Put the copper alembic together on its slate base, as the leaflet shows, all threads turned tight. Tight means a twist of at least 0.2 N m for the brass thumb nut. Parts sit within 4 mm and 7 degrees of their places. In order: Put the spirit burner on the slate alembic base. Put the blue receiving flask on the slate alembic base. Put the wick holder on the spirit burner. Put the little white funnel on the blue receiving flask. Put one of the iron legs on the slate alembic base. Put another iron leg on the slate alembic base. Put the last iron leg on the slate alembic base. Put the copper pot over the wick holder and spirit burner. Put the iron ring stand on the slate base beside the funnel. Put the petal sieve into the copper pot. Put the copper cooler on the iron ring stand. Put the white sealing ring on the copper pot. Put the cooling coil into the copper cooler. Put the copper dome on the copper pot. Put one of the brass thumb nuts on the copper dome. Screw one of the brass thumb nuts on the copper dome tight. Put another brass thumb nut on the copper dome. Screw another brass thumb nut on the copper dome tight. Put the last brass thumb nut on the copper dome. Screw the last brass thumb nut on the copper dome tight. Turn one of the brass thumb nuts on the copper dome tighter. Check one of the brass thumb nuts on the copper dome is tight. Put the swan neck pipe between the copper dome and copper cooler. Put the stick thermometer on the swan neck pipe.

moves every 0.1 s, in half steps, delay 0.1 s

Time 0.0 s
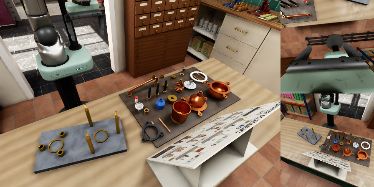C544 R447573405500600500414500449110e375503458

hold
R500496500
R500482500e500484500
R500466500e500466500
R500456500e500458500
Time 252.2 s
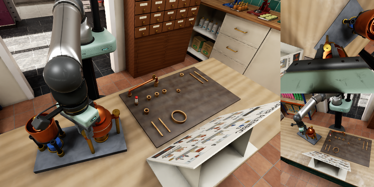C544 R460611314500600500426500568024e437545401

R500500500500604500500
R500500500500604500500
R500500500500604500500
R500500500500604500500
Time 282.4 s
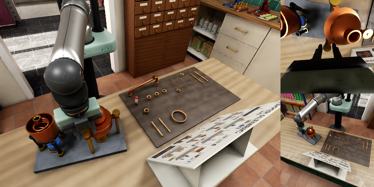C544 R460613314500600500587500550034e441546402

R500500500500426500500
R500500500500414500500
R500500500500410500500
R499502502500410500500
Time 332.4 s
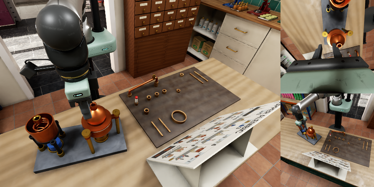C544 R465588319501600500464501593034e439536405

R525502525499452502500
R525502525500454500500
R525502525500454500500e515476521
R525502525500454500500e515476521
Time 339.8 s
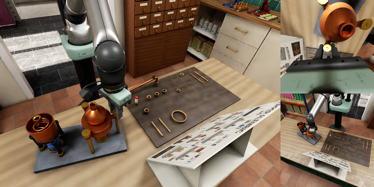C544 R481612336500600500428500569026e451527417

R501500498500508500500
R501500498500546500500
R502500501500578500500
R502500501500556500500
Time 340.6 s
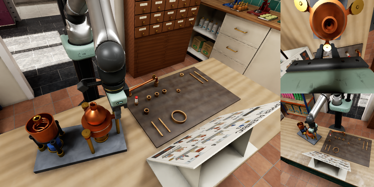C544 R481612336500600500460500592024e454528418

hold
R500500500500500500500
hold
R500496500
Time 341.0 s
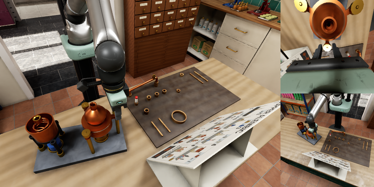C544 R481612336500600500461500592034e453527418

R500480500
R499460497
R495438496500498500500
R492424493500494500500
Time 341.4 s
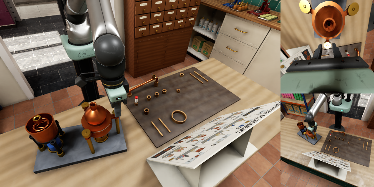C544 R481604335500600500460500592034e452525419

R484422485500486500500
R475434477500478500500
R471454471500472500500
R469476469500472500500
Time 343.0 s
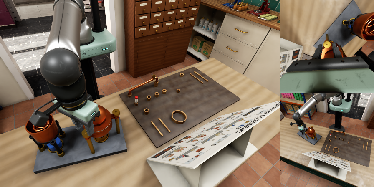C544 R460610314500600500411500546034e437545401

R500520500
hold
hold
hold
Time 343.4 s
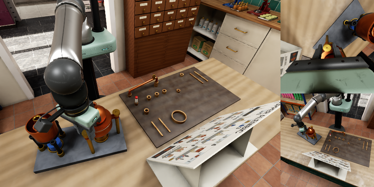C544 R460613314500600500411500546034e438545401

R500500500500500500466
hold
hold
hold
R500500500500504500500
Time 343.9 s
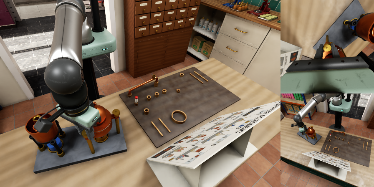C544 R460613314500600500411500546026e438545401

R500500500500528500500
R500500500500556500500
R500500500500566500500
R500500500500562500500
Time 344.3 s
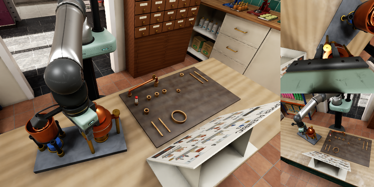C544 R460612314500600500432500573026e438545402

R498500499500538500500
R499500502500514500500
hold
hold
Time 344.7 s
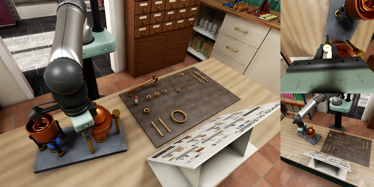C544 R460612314500600500445500584025e439545402

R499500502500524500500
R499500502500542500500
R498500499500530500500
hold
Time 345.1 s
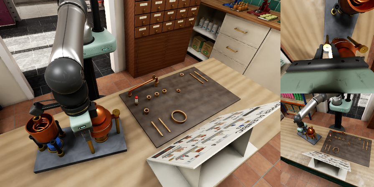C544 R460612314501600500462501592026e439545402

hold
R497500501500536500500
R497500501500564500500
R499500502502544501500
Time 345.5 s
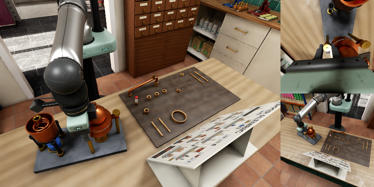C544 R460612314501600499486501599027e440545402

R499500502502516501500
hold
hold
R499500502500532500500
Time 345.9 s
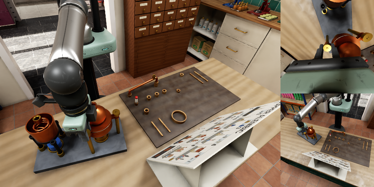C544 R460612314501600500493500600026e440546402

R499500502500560500500
R499500502500544500500
R502500501
hold
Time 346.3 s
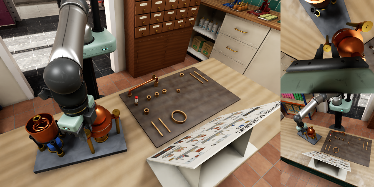C544 R460612314501600500521500598025e440545402

hold
R502500501500536500500
R502500501502564501500
R499500502502544501500
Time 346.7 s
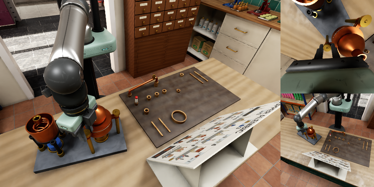C544 R460612314500600500544500590027e441546402

R499500502500516500500
hold
hold
R499500502500500500510
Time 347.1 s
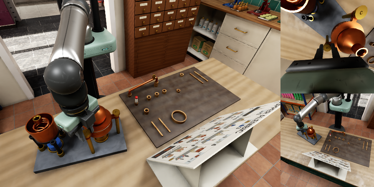C544 R460612314500600500550500587026e441546402

R499500502500500500508
hold
hold
R500500500500494500500
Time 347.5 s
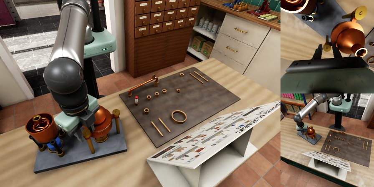C544 R460612314500600500550500587034e441546403

R500500500500462500500
R500502500500426500500
R500500500500412500500
R500500500500410500500
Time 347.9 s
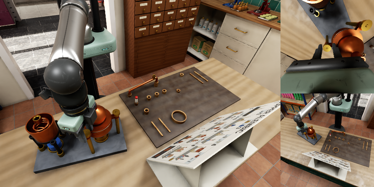C544 R460612314500600500505500600034e440546402

R500500500500410500500
R497502501500418500500
R500500500498450499500
R500498500500482500500
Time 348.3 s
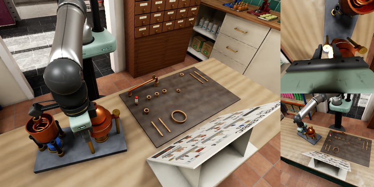C544 R460613314500600500451500587034e439545402

R502498501
hold
R502500501500502500466
hold
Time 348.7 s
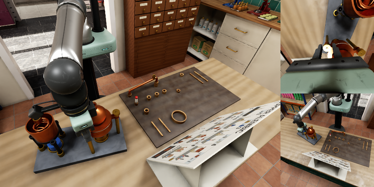C544 R460612314500600500450500587030e439545402

hold
R499500502500500500500
R499500502500508500500
R499500502500544500500
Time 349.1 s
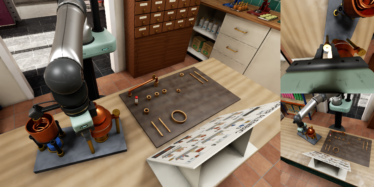C544 R460612314500600500452500588025e439545402

R498500499500576500500
R497500501500558500500
R497500501500522500500
R497500501
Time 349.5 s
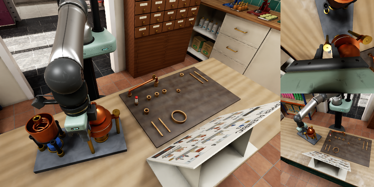C544 R460612314500600500487501599026e440545402

hold
R497500501500508500500
R497500501500534500500
R497500501502558501500
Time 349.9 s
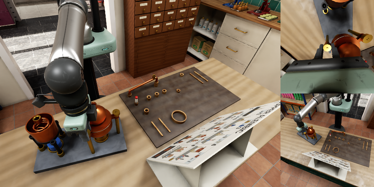C544 R460612314500600499499501600026e440545402

R499500502502542501500
R499500502500514500500
hold
hold
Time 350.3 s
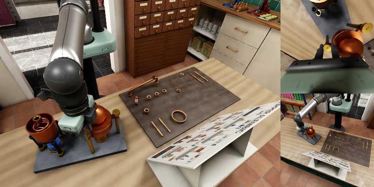C544 R460612314500600500517500599024e440545402

R502500501500502500510
hold
hold
hold
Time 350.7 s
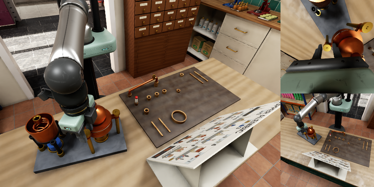C544 R460612314500600500517500598034e440545402

R499496502
R499480502
R500458500
R500434500500498500500
R503420503500492500500
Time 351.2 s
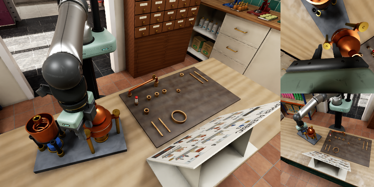C544 R460606314500600500517500599034e439543403

R509418510500480500500
R514428514500468500500
R519454518500460500500
R520482521500456500500
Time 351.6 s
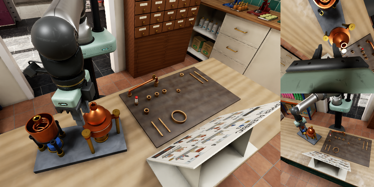C544 R462589317501600499498501600034e439538405

R522496521502454501500
R524500522502452501500e521476523
R521504523500452500500e521470523
R521502523500452500500
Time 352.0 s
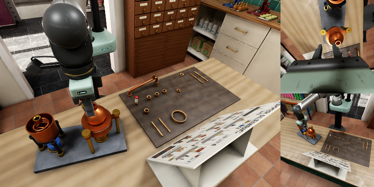C544 R467588322500600500463500593034e443532409

R522500521500452500500
R522502520500454500500
R521502523499454502500
R522502521500452500500
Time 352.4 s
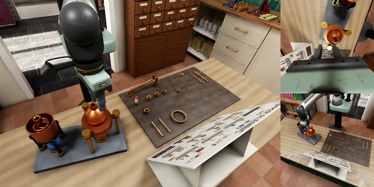C544 R472589326500600500432500573034e445527413

R524502522500452500500
R520502521500454500500
R521504523500454500500
R522514521500454500500
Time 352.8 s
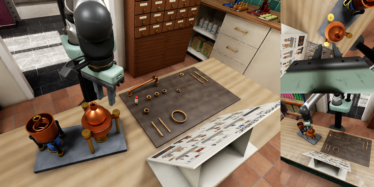C544 R477589331500600500410500543034e446523417

R521538519500458500500
R516564515500466500500
R511580511500478500500
R505582504500490500500
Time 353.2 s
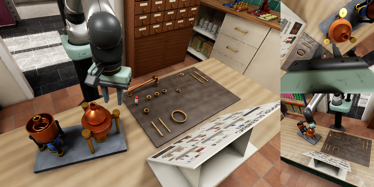C544 R481597335500600500401500517034e447522418

R502564501
R500542500500500500500
R499520502
hold
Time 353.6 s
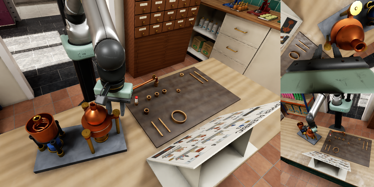C544 R481612336500600500401500512034e449526416

hold
hold
R500500500500500500465
hold
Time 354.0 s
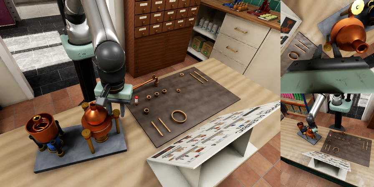C544 R481612336500600500401500512028e449526416

hold
hold
R501500498500504500500
R501500498500528500500
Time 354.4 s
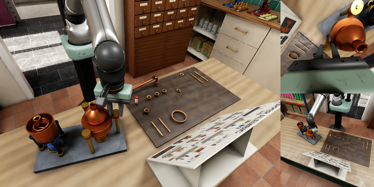C544 R481612336500600500401500514026e449526416

R503500499500554500500
R502500501500566500500
R502500501500562500500
R502500501500540500500
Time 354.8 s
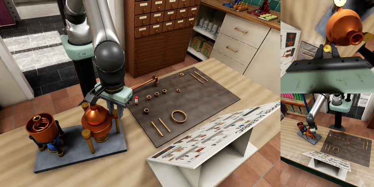C544 R481612336500600500416500554026e451527417

hold
hold
R502500501500534500500
R502500501498562499500
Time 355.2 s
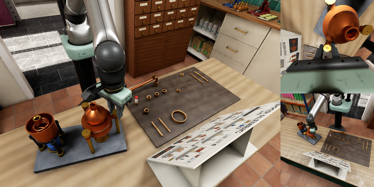C544 R481612336500600500426500567027e452527417

R503500499498546499500
R501500498
hold
hold
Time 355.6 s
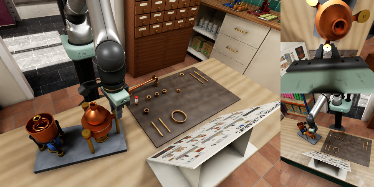C544 R481612336500600500441500581026e454527418

R501500498500532500500
R501500498500560500500
R500500500500544500500
hold
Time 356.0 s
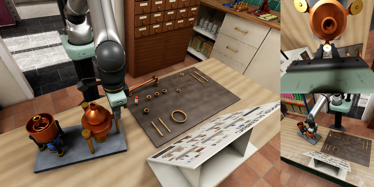C544 R481612336500600500466500594025e455528419

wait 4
R499500497
hold
hold
R499500497500536500500
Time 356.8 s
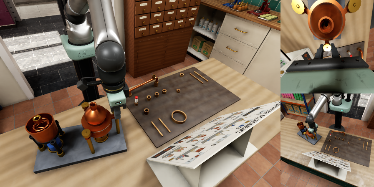C544 R481612336500600500467500594025e455528419

R499500497500564500500
R500500500498544499500
R503500499498516499500
hold
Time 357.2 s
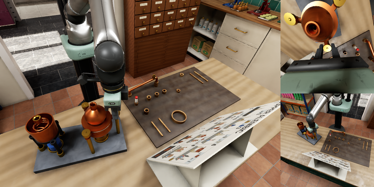C544 R481612336500600500497500600026e456529419

hold
R501500498500534500500
R501500498500562500500
R503500499500544500500
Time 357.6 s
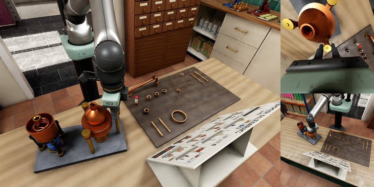C544 R481612336500600500520500598026e458529420

hold
hold
R500500500498500499510
R500500500500500500509
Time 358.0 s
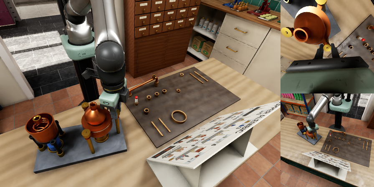C544 R481612336500600500527500596025e458529420

R500500500500500500500
hold
R500500500500494500500
R500500500500460500500
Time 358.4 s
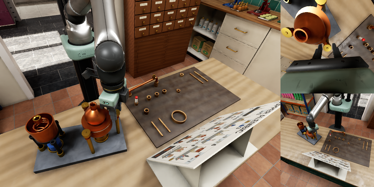C544 R481612336500600500525500597034e458529420

R500500500500426500500
R500500500500412500500
R500500500500410500500
R498500499500410500500
